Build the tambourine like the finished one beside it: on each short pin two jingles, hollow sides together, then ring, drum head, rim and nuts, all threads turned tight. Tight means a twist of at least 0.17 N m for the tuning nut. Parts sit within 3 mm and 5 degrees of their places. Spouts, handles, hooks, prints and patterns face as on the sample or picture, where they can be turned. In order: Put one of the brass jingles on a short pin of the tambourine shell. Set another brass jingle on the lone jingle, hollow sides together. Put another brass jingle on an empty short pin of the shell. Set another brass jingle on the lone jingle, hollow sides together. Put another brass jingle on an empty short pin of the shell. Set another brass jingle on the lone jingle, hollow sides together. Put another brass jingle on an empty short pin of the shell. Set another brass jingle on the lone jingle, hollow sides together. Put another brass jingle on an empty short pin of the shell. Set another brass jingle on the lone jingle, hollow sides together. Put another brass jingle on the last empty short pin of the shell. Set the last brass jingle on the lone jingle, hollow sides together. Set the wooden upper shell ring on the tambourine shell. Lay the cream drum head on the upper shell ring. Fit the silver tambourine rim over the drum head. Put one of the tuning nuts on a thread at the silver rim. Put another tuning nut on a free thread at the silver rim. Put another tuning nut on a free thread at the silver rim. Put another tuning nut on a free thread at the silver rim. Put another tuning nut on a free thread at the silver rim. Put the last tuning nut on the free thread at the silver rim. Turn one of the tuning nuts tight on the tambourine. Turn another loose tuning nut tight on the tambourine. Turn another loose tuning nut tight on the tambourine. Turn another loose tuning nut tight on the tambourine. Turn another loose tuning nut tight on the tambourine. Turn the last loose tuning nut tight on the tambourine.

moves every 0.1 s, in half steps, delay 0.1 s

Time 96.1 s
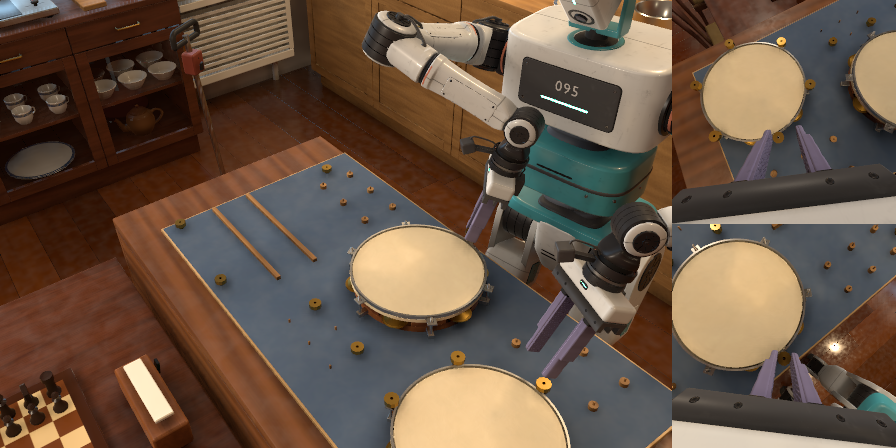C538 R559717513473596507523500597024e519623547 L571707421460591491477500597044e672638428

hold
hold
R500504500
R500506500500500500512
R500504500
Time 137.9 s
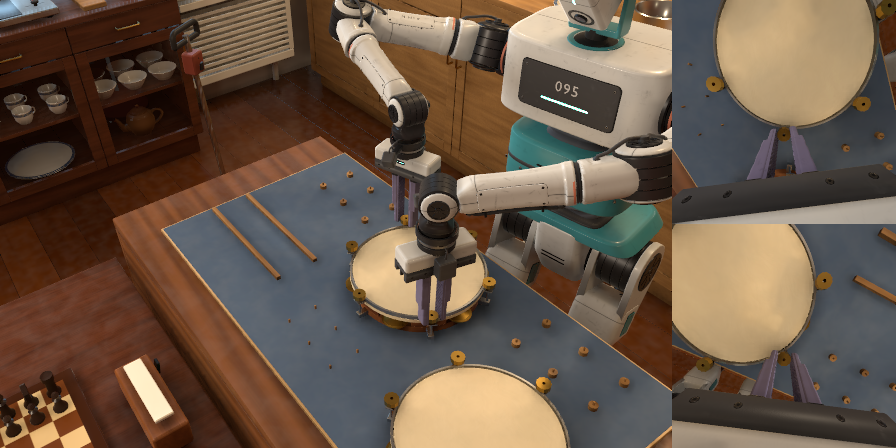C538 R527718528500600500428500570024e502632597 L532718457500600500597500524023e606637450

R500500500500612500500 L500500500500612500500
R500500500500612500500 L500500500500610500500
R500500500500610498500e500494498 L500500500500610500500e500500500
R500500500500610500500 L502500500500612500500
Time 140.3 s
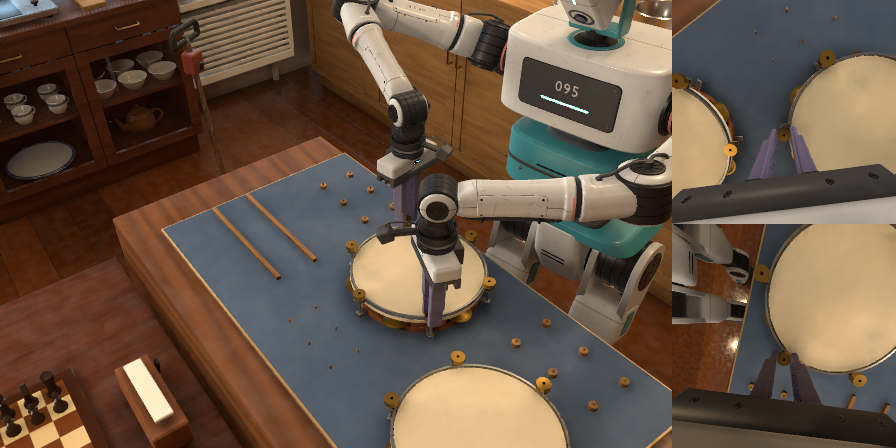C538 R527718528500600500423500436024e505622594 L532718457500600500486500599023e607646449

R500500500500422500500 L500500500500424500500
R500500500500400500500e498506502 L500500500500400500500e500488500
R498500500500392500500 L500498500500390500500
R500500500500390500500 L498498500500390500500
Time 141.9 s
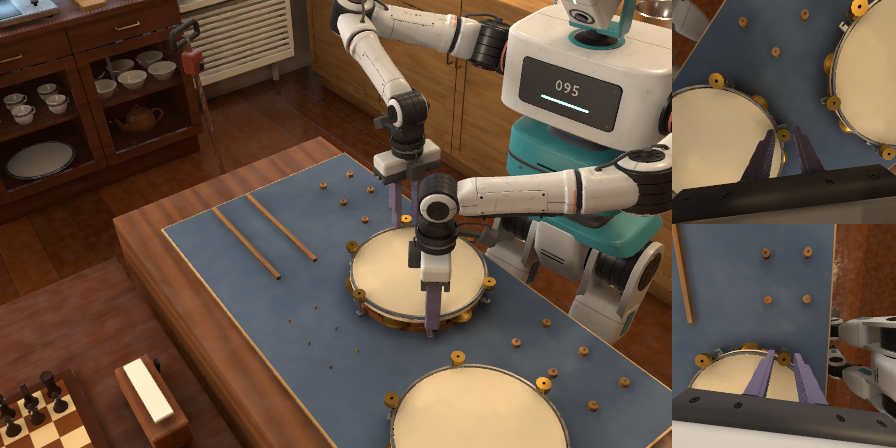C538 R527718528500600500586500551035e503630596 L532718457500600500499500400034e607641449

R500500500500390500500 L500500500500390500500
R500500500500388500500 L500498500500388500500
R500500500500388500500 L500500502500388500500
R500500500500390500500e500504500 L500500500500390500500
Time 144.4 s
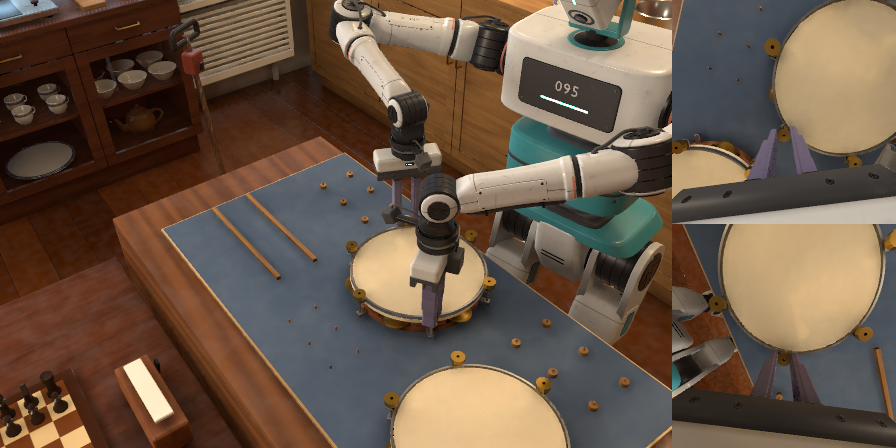C538 R527718528500600500400501493023e502634597 L532718457500600500546500589023e606635452

R500500500500598500500 L500498500500600500500
R500500500500610500500 L500498500500608500500
R500500500500612500500e502490498 L500498500500610500500
R500500500500612500500 L500496500500610500500
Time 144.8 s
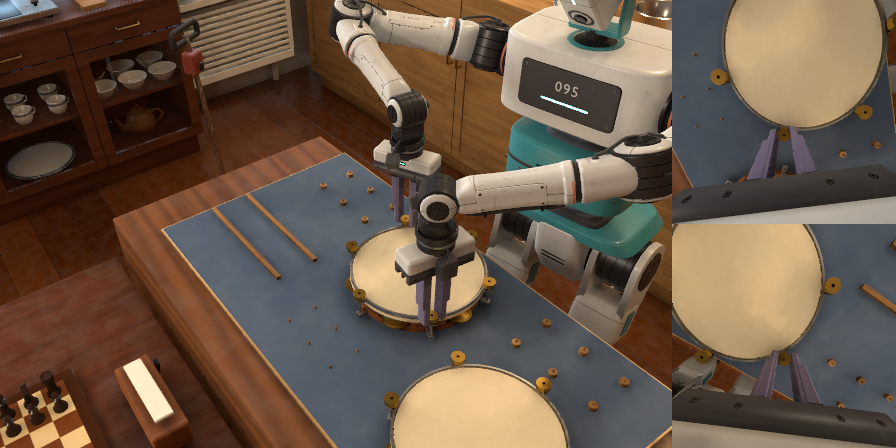C538 R527718528501600500422500562023e502633597 L532718457500600500594500534023e606637451

R500500500500610500500 L500496500500612500500
R500500500500610500500 L500498500500612500500
R500500500500612500500e501494496 L500498500500610500500
R500500500500612500500 L500496500502610500500
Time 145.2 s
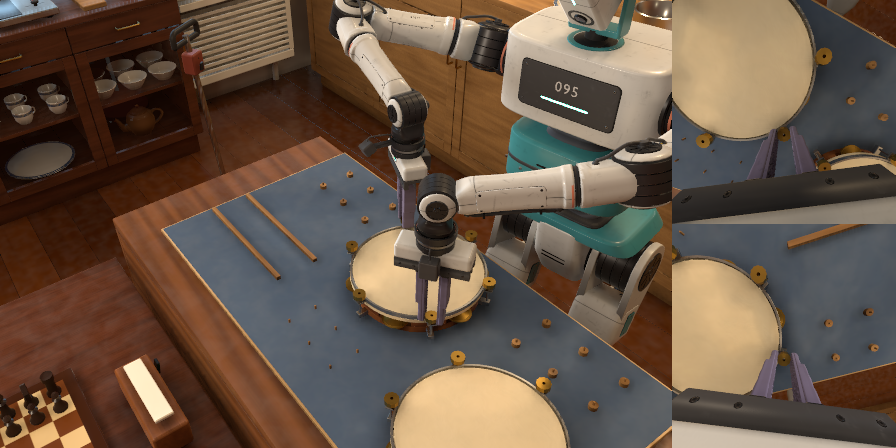C538 R527718528500600500493500600023e502632597 L532718457500600500589500454023e606639450

R500500500500610500500e503490497 L500496500502612500500
R500500500500610500500 L500498500500612500500
R500500500500612500500 L500498500500612502500
R500500500500612500500e503490497 L500498500500612502500
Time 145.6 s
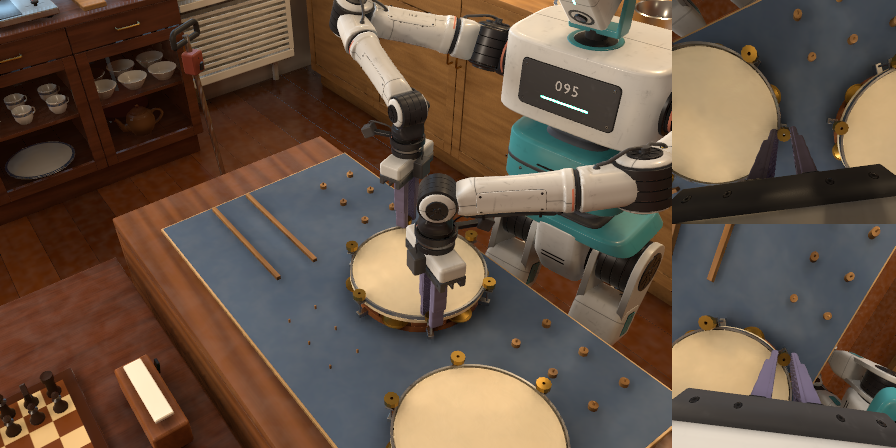C538 R527718528500600500569500572023e503630596 L532718457500600500525500403023e606641450

R500500500500612500500 L500498500500610500500
R500500500500612500500 L500498500500610500500
R500500500500610500500e501494496 L500498500500612500500
R500500500500610500500 L500498500500612500500
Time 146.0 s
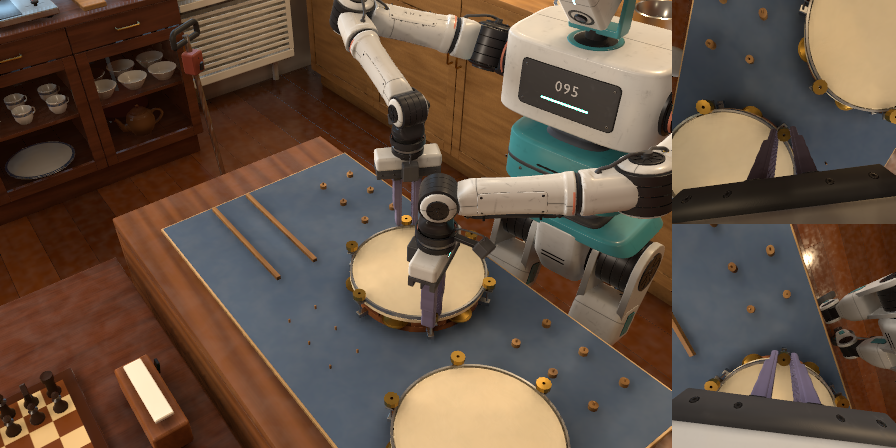C538 R527718528500600500600500497023e503629596 L532718457500600500445500416023e607642449

R500500500500612500500e503490497 L500498500500610500500
R500500500500612500500 L500498500500610500500
R498500500500612500500 L500496500500612500500
R498500500500612500500e503488497 L500498500500612500500
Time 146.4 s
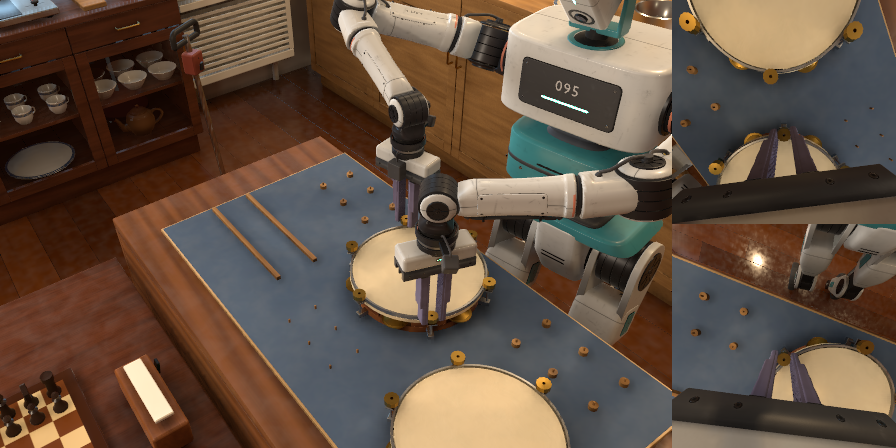C538 R527718528500600500565500424023e503627595 L532718457500600500401500484023e607644449

R498500500500610500500 L500498500500612500500
R498500500500610500500 L500498500500610500500
R498500500500612500500e505488497 L500498500500610500500
R498500500500612500500 L500498500500612500500
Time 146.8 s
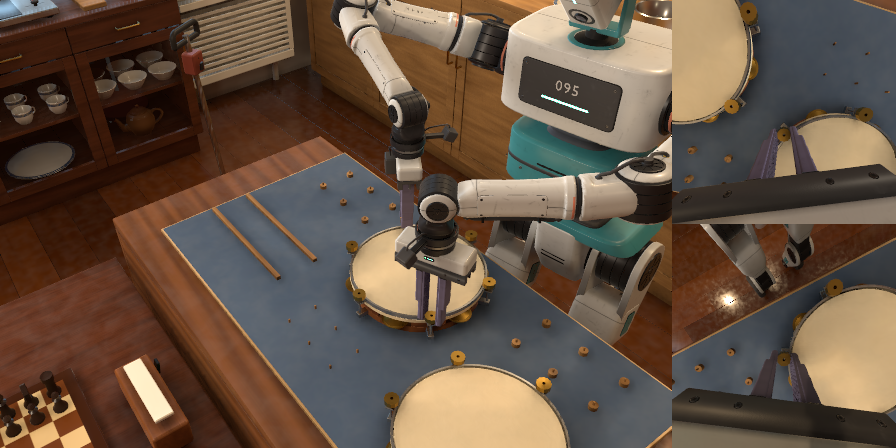C538 R527718528500600500488500401023e504625595 L532718457500600500421500562023e607645449

R498500500500608500500 L500498500500608500500
R500500500500588500500 L500498500500590500500
R500500500500562500511 L500496500500562500511
R500500500500514500500e503492497 L500496500500514500500
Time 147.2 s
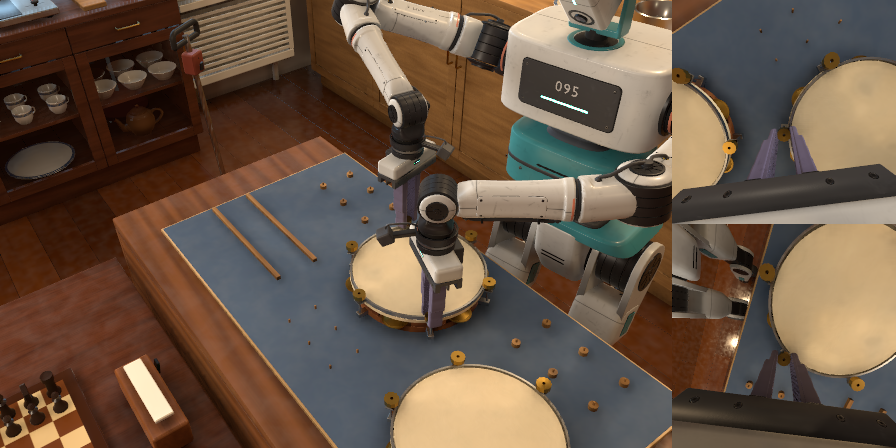C538 R527718528500600500426500433023e505623595 L532718457500600500482500598023e607646449

R500500500500466500500 L500496500500466500500e502488500
R500500500500430500500 L500496500500428500500
R500500502500408500500 L500496500500408500500
R500500502500398500500 L500502502500400500500
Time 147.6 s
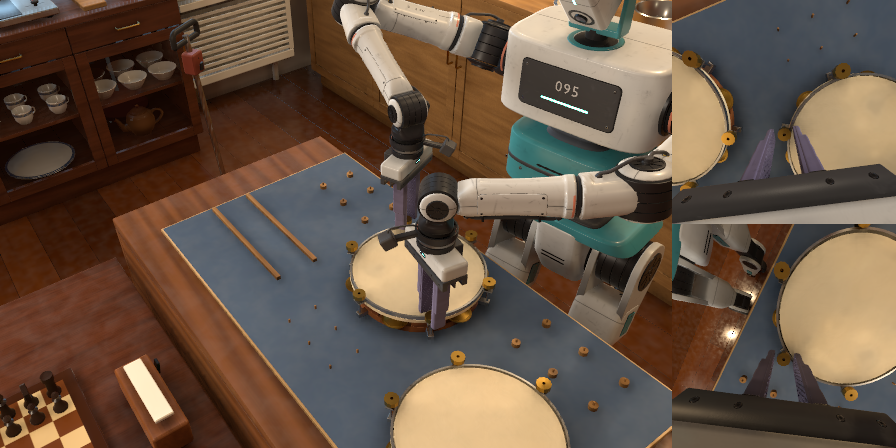C538 R527718528500600500450500414034e505623594 L532717457500600500452500588034e607644449

R500500500500398500500e498506500 L500502500500398500500
R500500500500398500500 L500500500500398500500
R500498500500398502500 L502500500500398500500
R500500500500398500500 L500500500500398500500
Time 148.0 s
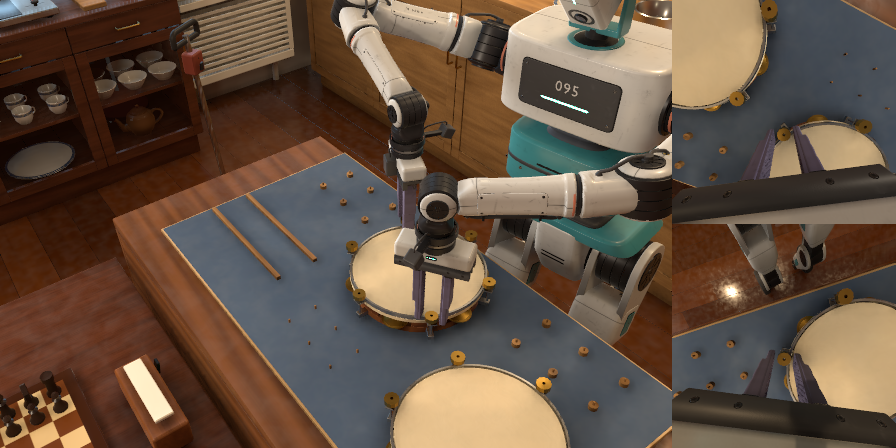C538 R527718528500600500524500403034e504625595 L532718457500600500405500531034e607644449

R500500500500398500500e498508502 L500500500500396500500
R500500498500398500500 L500500500500396500500
R500500500500396500500e500502502 L500500500500398500500
R500500500500398500500 L500500500500398500500
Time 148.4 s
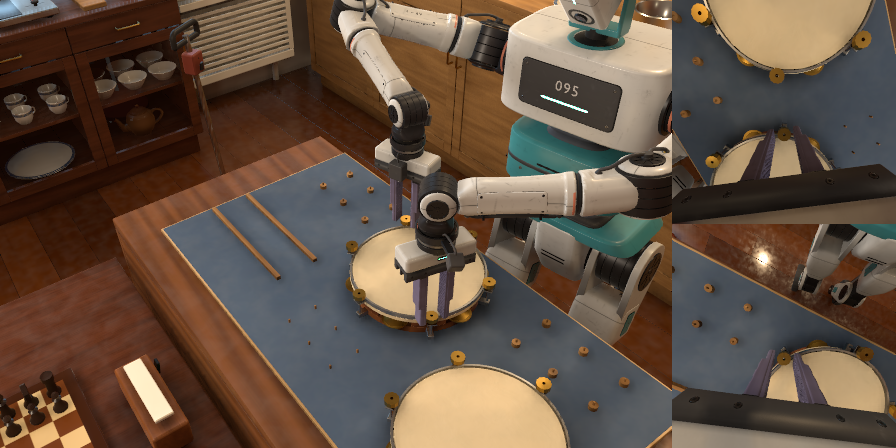C538 R527718528500600500585500447034e503627595 L532718457500600500410500456034e607643449

R500498500500398500500 L500500500500398500500
R500500500500398500500 L500498500500398500500
R500500500498398500500e499504504 L500500500500398500500
R500500500500398500500 L500500500500398500500
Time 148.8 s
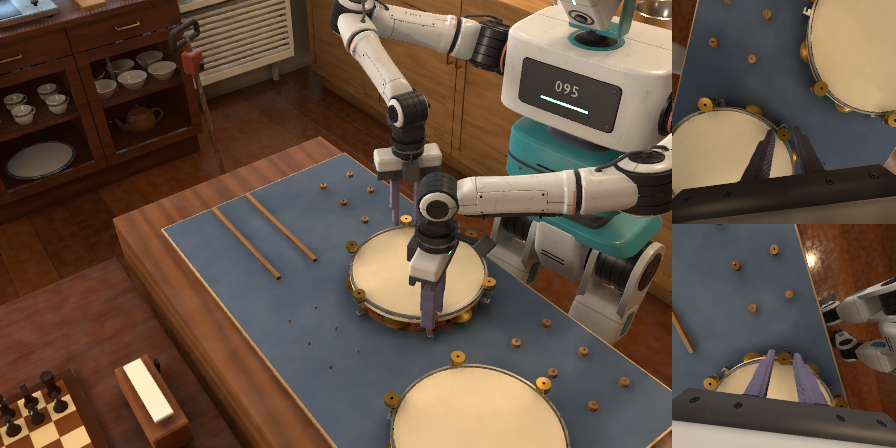C538 R527718528500600500598500520034e503629596 L532717457500600500466500406034e607642449

R500498500500398500500 L500500500500398500500
R500500500500398500500 L500500500500398500500
R500500500500398500500e500504502 L500498500500398500500
R500500500500396500500 L500498502500398500500e502488502
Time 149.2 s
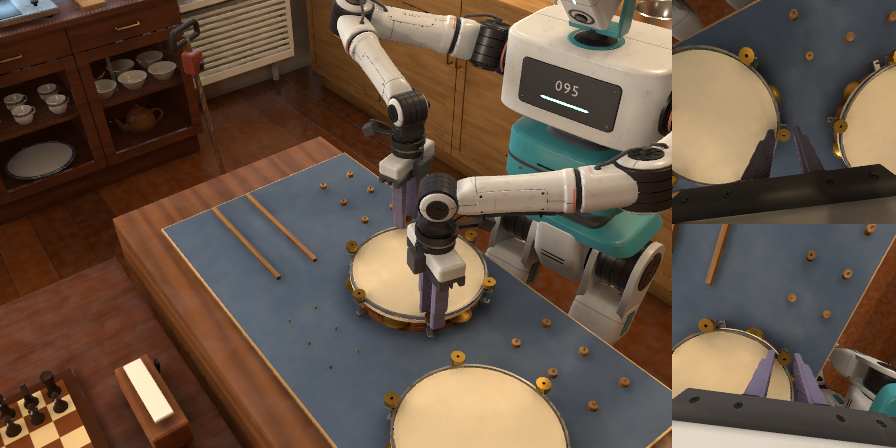C538 R527718528500600500556500583034e502630596 L532718457500600500541500409034e606641449

R500498500500396500500 L500500500500398500500
R500500502500398500500 L500500500500398500500
R500500500500402500479e500502498 L500500500500400500479
R500500500500418500500 L500500498500418500500
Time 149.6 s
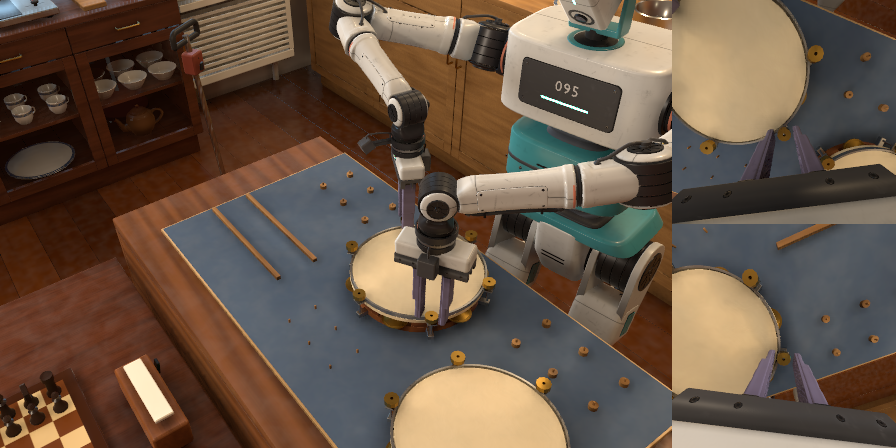C538 R527718528500600500483500599034e502632597 L532717457500600500593500462034e606639450

R500500500500440500500 L500500500500440500500
R500500500500468500500 L500500500500468500500
L500500500500490500500
L500500500500498500500
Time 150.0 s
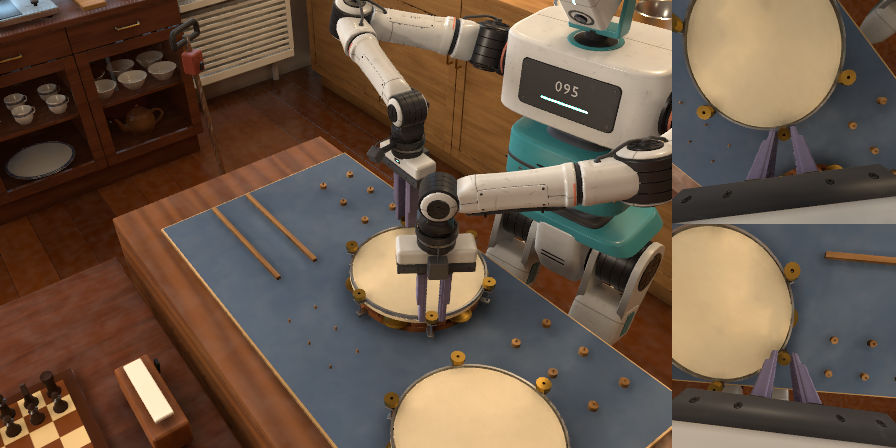C538 R527718528500600500448501586024e502632597 L532717457500600500600500499024e606638450

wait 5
L500502500
hold
hold
R500500500500520500500 L500502500500522500500
R500500500500546500500 L500502500500548500500
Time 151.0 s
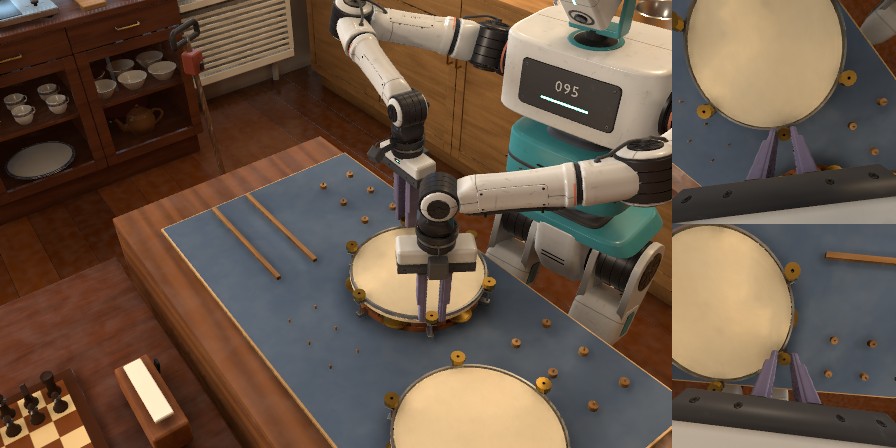C538 R527718528500600500449500586023e502632597 L532717457500600500600500499024e606638450

R500500500502572500500 L500502500500572500500
R500500500502590500500e501490496 L500504500500590500500
R500502500500598500500 L500504500500598500500
R500502500500600500500 L500504500500600500500
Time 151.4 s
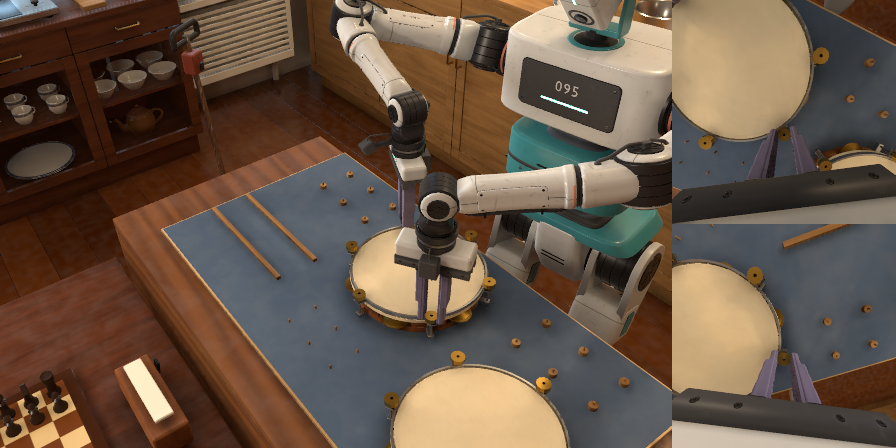C538 R527718528500600500496500600023e502631596 L532717457500600500588500452024e606639450

R500502500500600500500e500496498 L500506500500602500500
R500504500500600500500 L500506500500602500500
R500504500500600500500e502490498 L500506500500602500500
R500504500500602500500 L500508500500602500500
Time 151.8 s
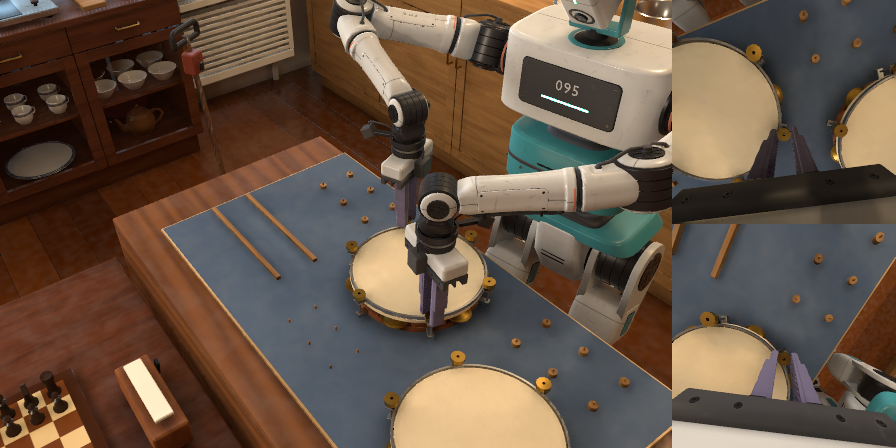C538 R527718528500600500565500576023e502630596 L532717457500600500531500405024e606641449

R500504500500602500500 L500508500500602500500
R500504500500602500500 L500508500500600500500
R500504500500602500500e502490498 L500508500500600500500
R500504500500602500500 L500506500500602500500
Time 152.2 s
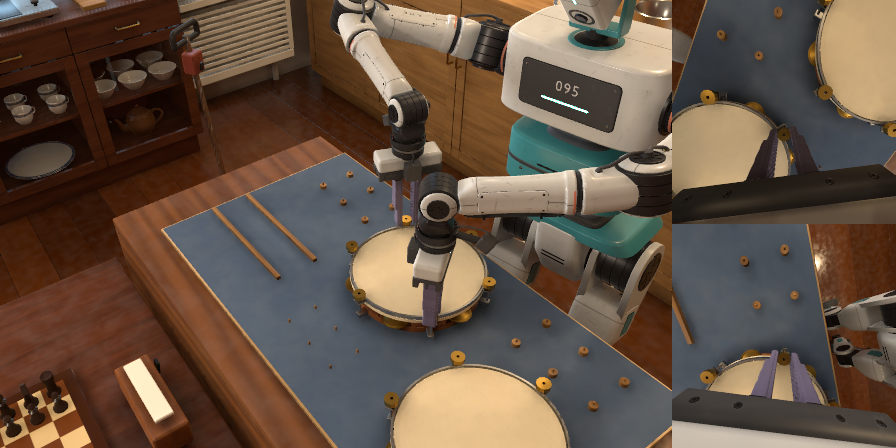C538 R527718528500600500599500512023e503629596 L532717457500600500458500409024e607642449

R500504500500602500500 L500506500500604500500
R500504500500602500500 L500506500500604500500e500500500
R500502500500602500500 L500506500500602500500
R500502500500600500500e502490498 L500504500500598500500
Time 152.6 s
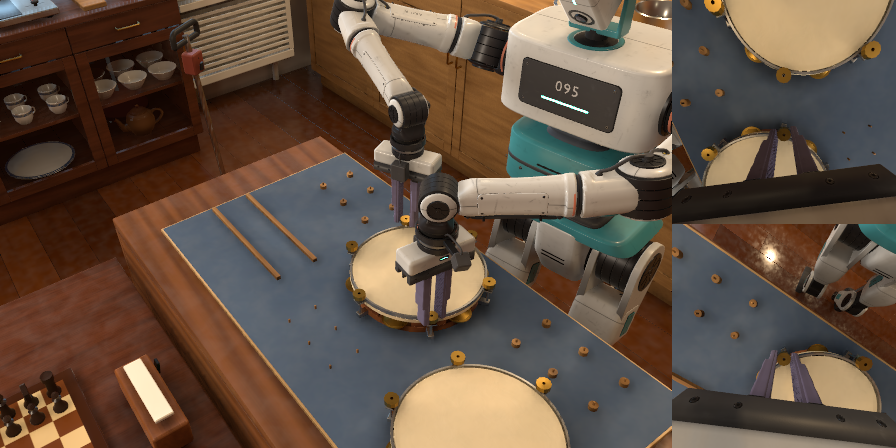C538 R527718528500600500581500441025e503627595 L532718457500600500407500463024e607643449

R500502500500582500500 L500504500500582500500
R500502500500560500500 L500504500500560500500
R500500500500534500500 L500504500500534500500
hold
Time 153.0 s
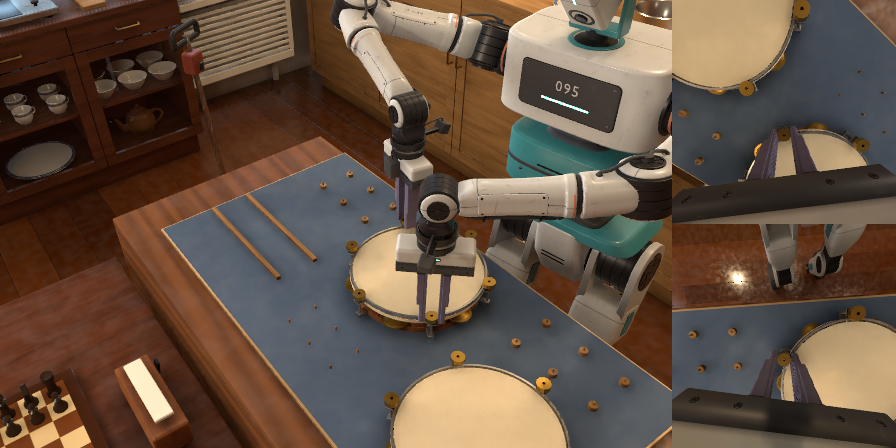C538 R527718528500600500533500406025e504626595 L532718457500600500402500521022e607644449

hold
R498500500500500500512 L500504500500504500513
hold
hold
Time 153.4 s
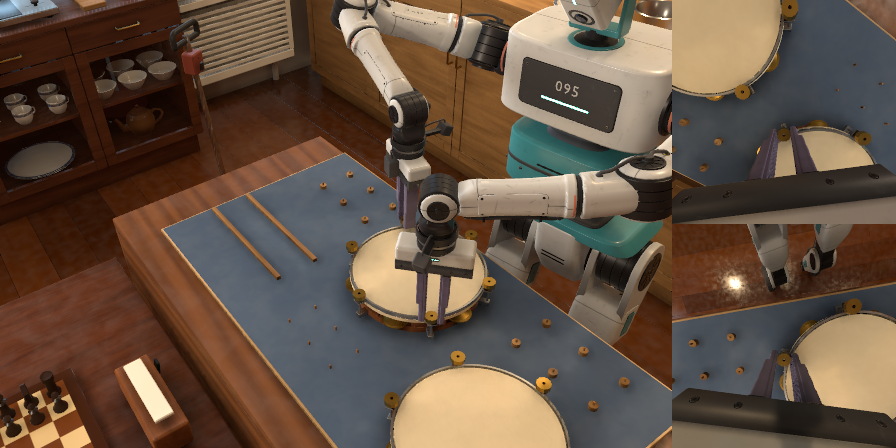C538 R527718528500600500528500404024e504626595 L532718457500600500403500526023e607644449

hold
hold
hold
R500496500500498500508 L500494500500496500508
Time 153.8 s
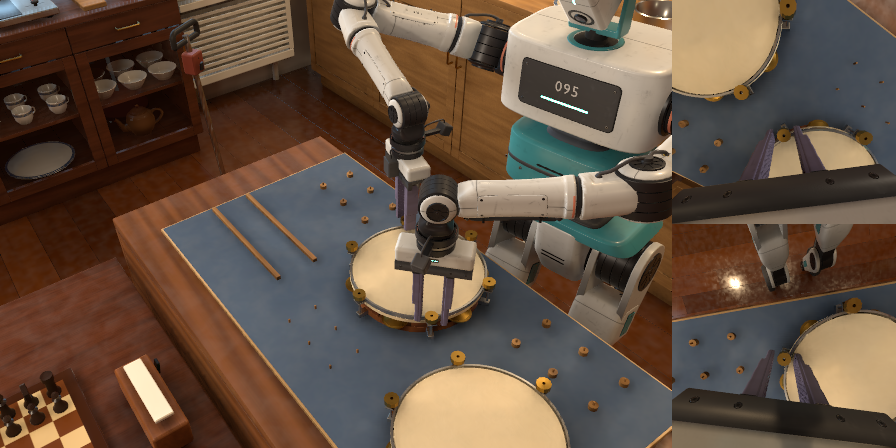C538 R527718528500600500528500404036e504626595 L532718457500600500404500527036e607644449

R497476497500478500500 L503474503500478500500
R488456491500454500500 L512454509500456500500
R463464473500428500500e501492494 L539462525500430500500
R436484457500410500500e497504477 L566484544500412500500
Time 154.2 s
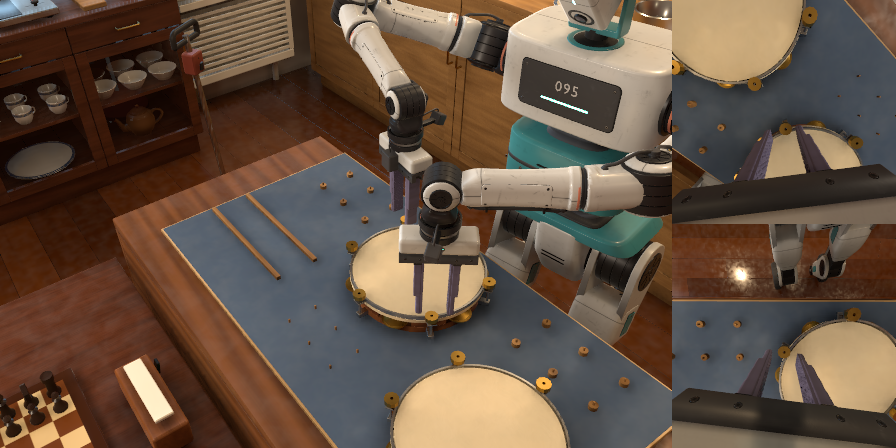C538 R525712527500600500550500413044e504625596 L534712459499600500400499503044e608641448

R420496447500400500500e494518464 L581498551500402498500
R416500444500396500500e495520460 L584500554500398498500
R420500447500394500500e496520456 L580500555502398498500
R427502451498392502500e497518458 L575500550502398498500
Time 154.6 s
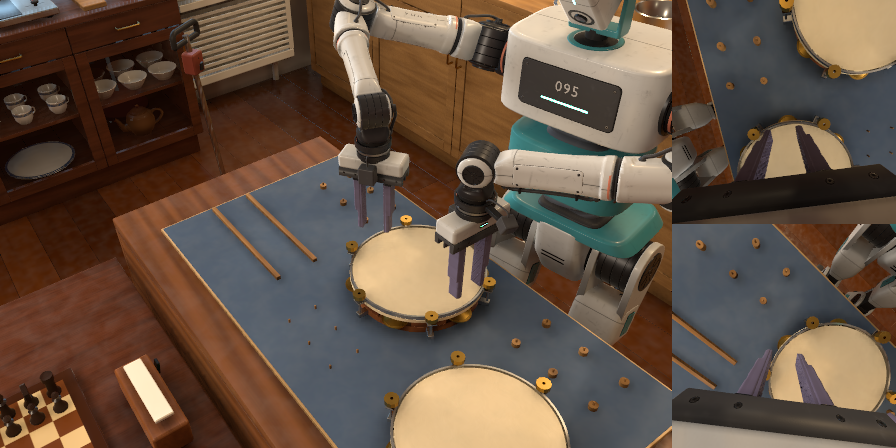C538 R508711515501600501595499470044e503627589 L551711470499600499423499436044e619636441

R445508463498394502500 L557508538502398498500
R466512478498394502500 L533512524500398498500
R484510490500394502500 L514510511500398498500e502486502
R495504497500394502500 L503504503500398500500e501482504
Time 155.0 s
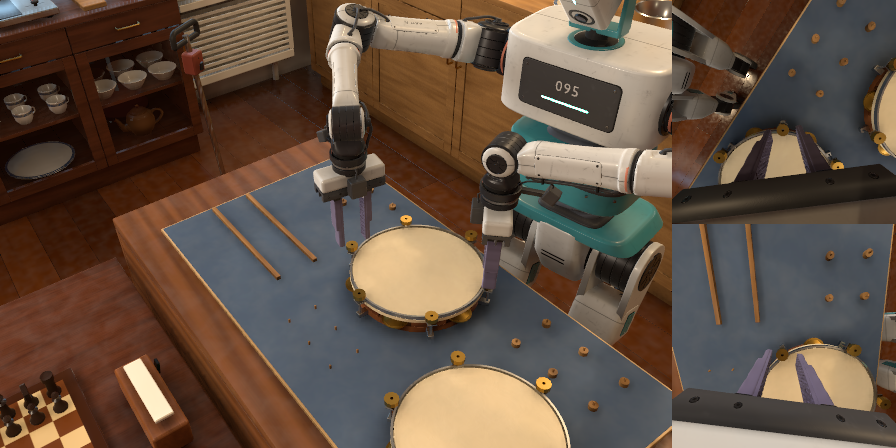C538 R498713508501600500588499547044e503632582 L561713477500600500489500401044e624632438

R500500500500394502500 L502500500500398500500
R500500500500394500500 L500500500502398500500
R500500500500396500500 L500500500502398500500
R500502500500396500500e499504504 L500500500500398500500
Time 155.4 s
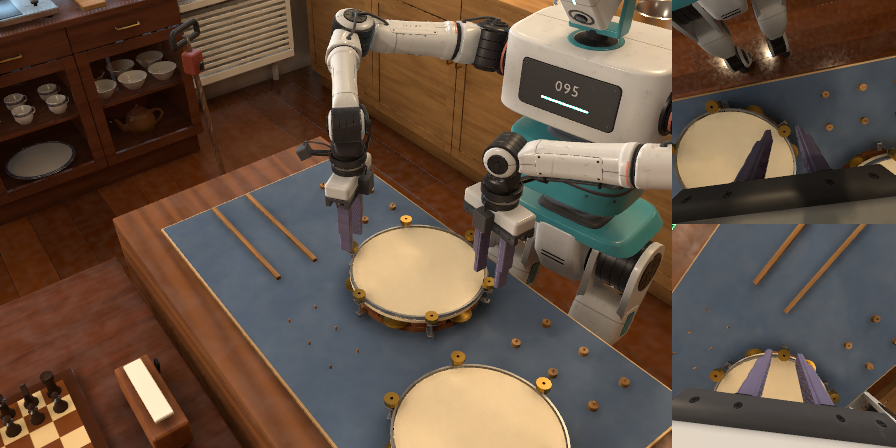C538 R498713508500600500528500596044e502634582 L562713477500600500561500421044e625629439

R500502500500394500500 L500500500500398500500e496480509
R500500500500394500500 L500500500500398500500
R500500500500396500500 L500500500500398498500
R500500500500396500500 L500500500500398498500
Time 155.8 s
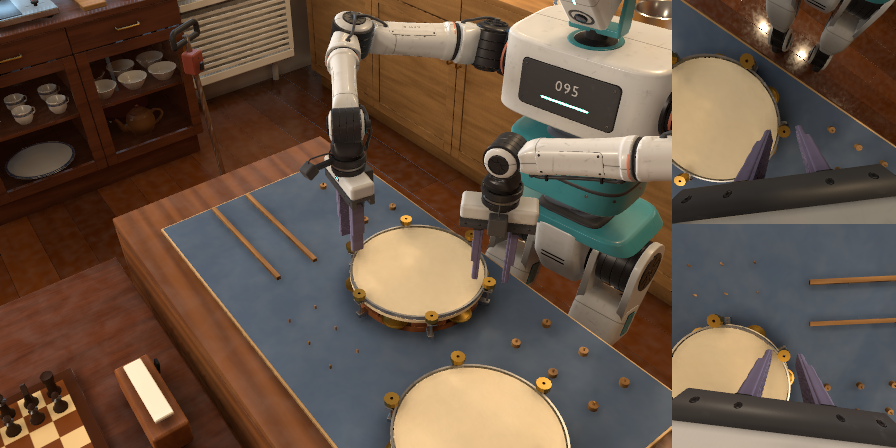C538 R498713508500600500452500588044e502636582 L562713477500600500599500485044e624626440

R500500500500394500500e500500500 L500500500500398500500
R500500500500400500500 L500500500500402500500
R500498500500434500500 L500500500500436500500
L500500500500476500500
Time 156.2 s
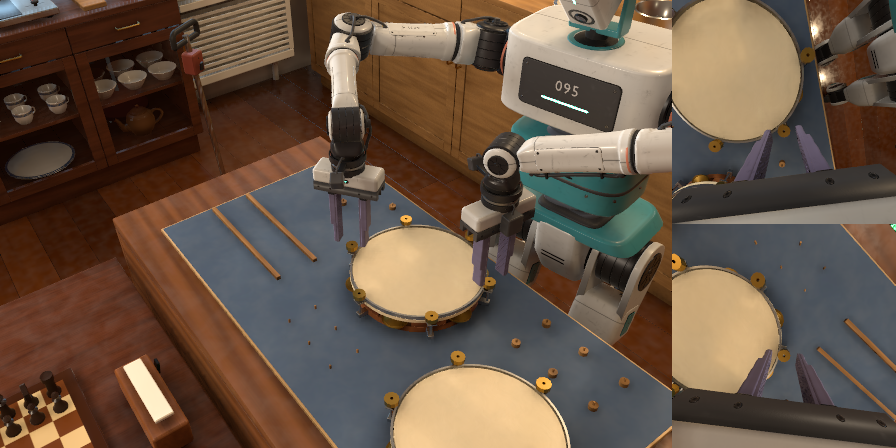C538 R498713508500600500405500532044e502637583 L562713477500600500584500554044e624622442

R498500500500496500500 L500500500
R500500500
hold
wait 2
R500510500500492500492 L500506500500486500492
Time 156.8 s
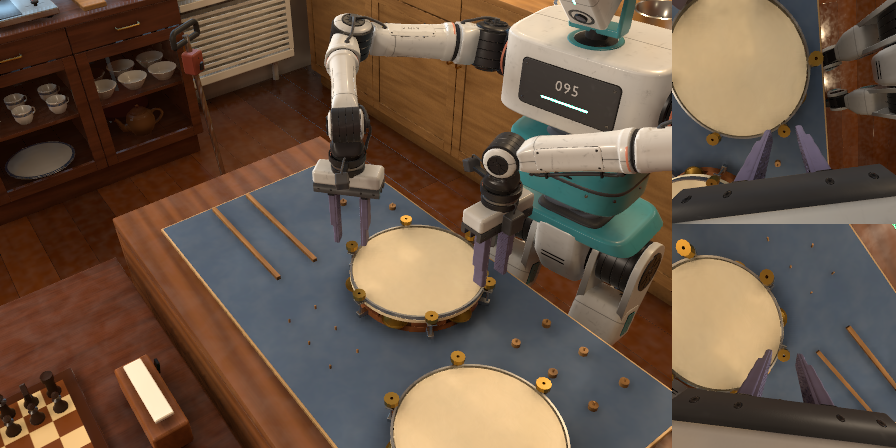C538 R498713508500600500404500528044e502637583 L562713477500600500582500558044e624622442

R502518500500486500500 L502514500500474500500
R502522500500490500500 L502520498500478500500
R500518500 L500522500500488500500
R500512500500498500482 L500516500
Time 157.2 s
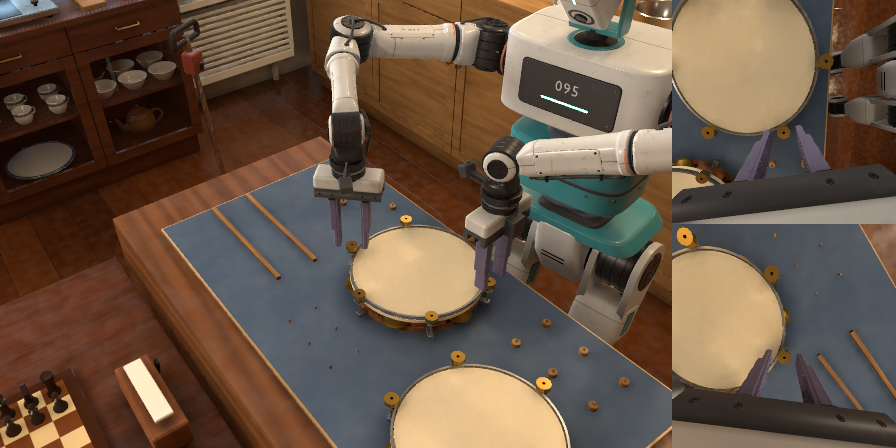C538 R498716508500600500402500521037e501639583 L562715477500600500573500568043e623622442

R500506500500504500500 L500508500500502500483
R500504500500524500500 L500502500500524500500
R500504500500550500500 L500502500500550500500
R500504500500578500500 L500502500500578500500e503508495
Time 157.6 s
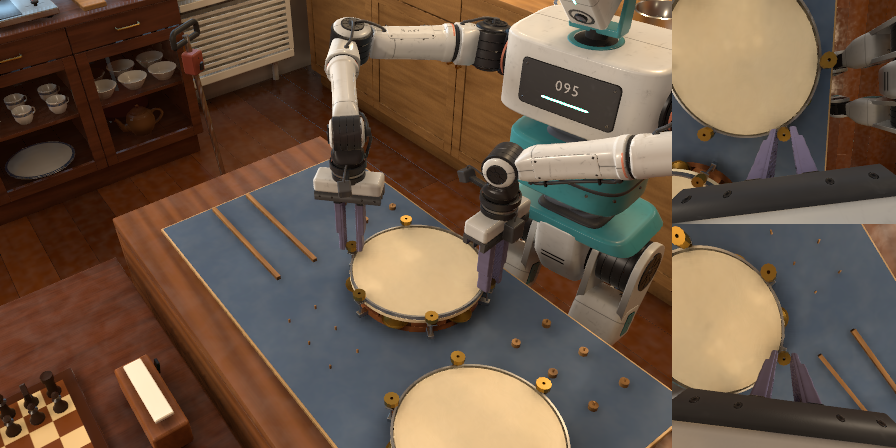C538 R498717508500600500404500528024e501639582 L562717477500600500577500564023e623624442

R500504500500600500500 L500502500500600500500
R500504500500610500500e502490500 L502502500500610500500
R500504500500612500500 L502502500500610500500
R500504500500614500500 L502502500500610500500
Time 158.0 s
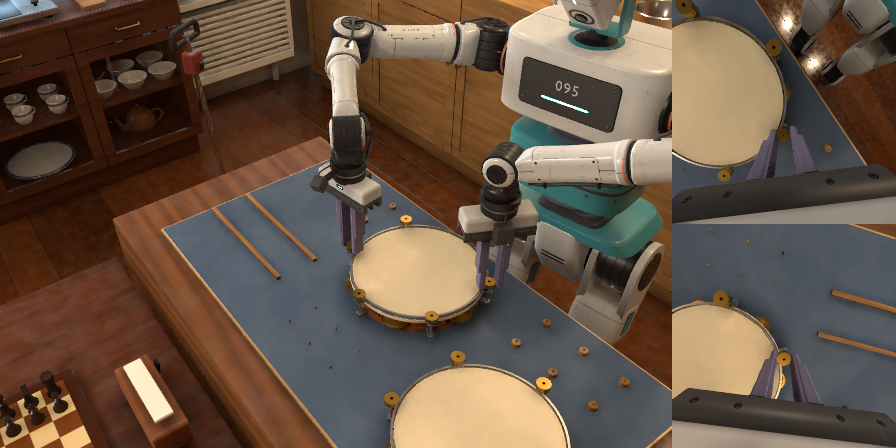C538 R498717508500600500442500582024e501638582 L562717477500600500600500501023e623626440

R500504500500614500500 L502502498500610498500
R500504500500612500500 L502502498500612498500e501510496
R500504500500612500500 L502502498500612500500
R500504500500614500500e502490500 L500502498500612500500
